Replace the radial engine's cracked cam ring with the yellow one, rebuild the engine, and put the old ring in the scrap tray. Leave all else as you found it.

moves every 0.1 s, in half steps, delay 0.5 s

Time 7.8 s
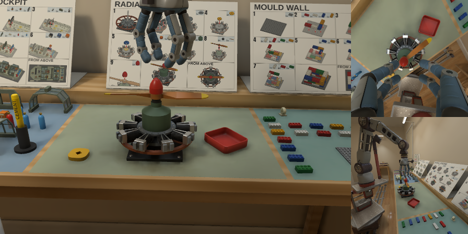C524 R493535404500600500575500434042t518471647i518529647m482529647r482471647e453423334

hold
R500500500
hold
hold
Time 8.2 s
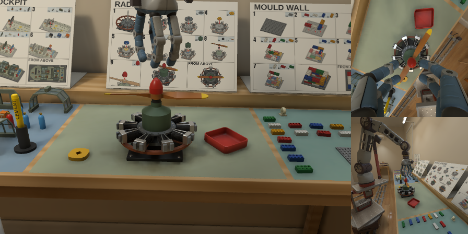C524 R489536408500600500549500413042t518471647i518529647m482529647r482471647e452424337

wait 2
R501514490t500504500i500497500m500497500r500503500
R503532482t500505500i500495500m500495500r500505500
R503548486t500505500
R502556494t500505500i500495500m500495500r500505500
R500550498t500504499i500496499m500496499r500504499
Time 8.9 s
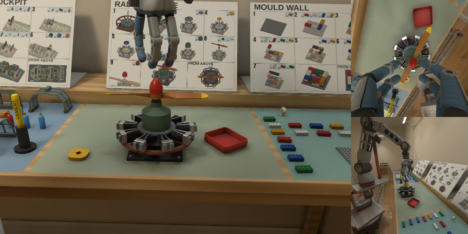C524 R488536408500600500545500411042t518471647i518529647m482529647r482471647e452424337

R500534498t500511496i500484495m500485495r500515495
R500518500t500501500i500499500m500499500r500501500
R500506500t500504499i500494499m500494499r500506499
Rt500495502i500506503m500506503r500494503
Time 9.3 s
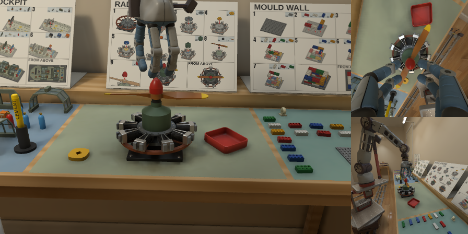C524 R489542406500600500545500411033t518475647i518525646m482525646r482475646e453425338

hold
Rt500499501i500502501m500502501r500498501
Rt500504500i500496500m500496500r500504500
Ri500495500
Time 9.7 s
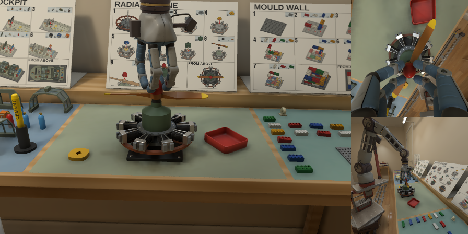C524 R489550405500600500545500411015t518484645i518515644m482515644r482485644e455427342

Rt500504500i500495500m500495500r500505500
Rt500504500i500495500m500496500r500504500
Rt500504500i500495500m500496500r500504500
Rt500504500i500496500m500495500r500505500
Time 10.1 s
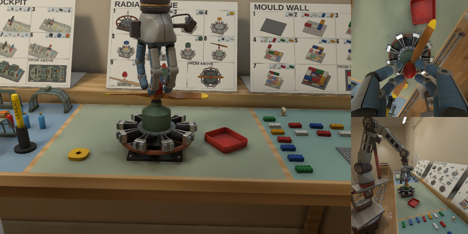C524 R489550405500600500545500411024t518480646i518519647m482520647r482480647e455427342

Rt500500499i500498499m500499500r500501500
Rt500503498i500493496m500494497r500506497
Rt500507497i500488494m500490495r500510495
R498500500500494500500t500508497i500486494m500488494r500512494
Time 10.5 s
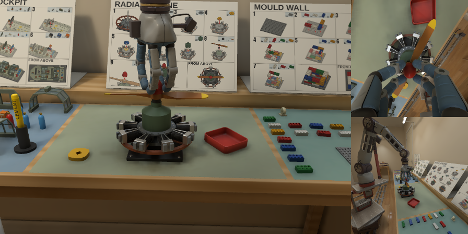C524 R489550405500600500545500411012t518485646i518514647m482514646r482486646e455427342

R500500500500458500500m500490496
R500500500500418500500t500507497i500486494m500491496r500509496
R498500500500398500500t499506498i500488495m500492497r500508497
R498500500500394500500t499505498i500486494m500492496r500511496
R498500502500396500500t499506498i500484493m500491496r500513495
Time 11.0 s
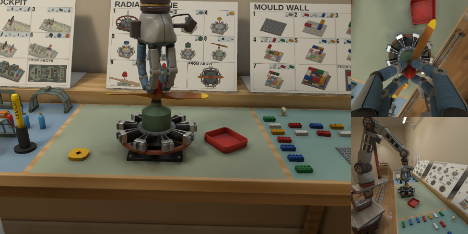C524 R489550405500600500545500411006t519489645i518511646m482509645r482491645e455427342

R498500500500396500500t499507496i500482492m500488494r500515493
R498500500500396500500t499508496i500482492m500487494r500515493
R498500500500396500500
R498500500500396500500
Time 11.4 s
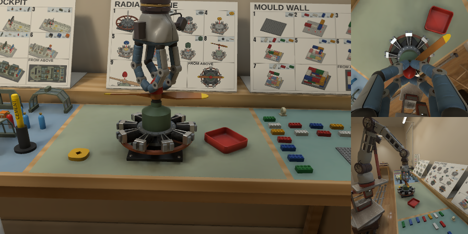C524 R489550405500600500582500443000t520494644i518509645m482504643r482492644e455427342

R498500500500394500500
R498500500500394500500
R498502500500396500500
R498502500500398500500
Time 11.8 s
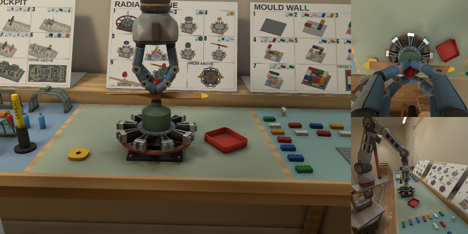C524 R489550405500600500598500517000t519494644i518508645m482505644r482494644e455427342

R498502500500396500500
R498502500500396500500t499507497i500484492r500514494
R498502500500396500500
R498502498498396500500
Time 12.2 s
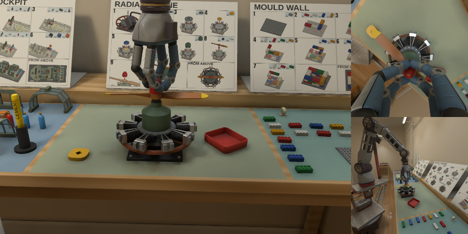C524 R489550405501600500557500582000t519494644i518508645m482505644r482494644e455427342

R498502498498396500500t499507497i500485493m500489495r500513494
R498502498500396500500t499506498
R498502498500396500500i500486494m500490495r500512495
R498502498500396500500t499505498m500490496
